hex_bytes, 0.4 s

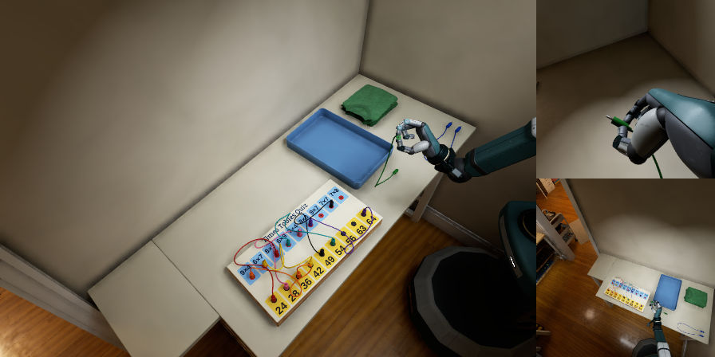R 305 744 701, -100 -7 -8, 0 -74 67, 0, tips 20 35 106, 19 56 107, 6 45 62. Base. Camera 1098, -6 79 61, 100 8 0

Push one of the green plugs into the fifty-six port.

7B760A8D5B884145EFFFF800800800800800800800800800800800800
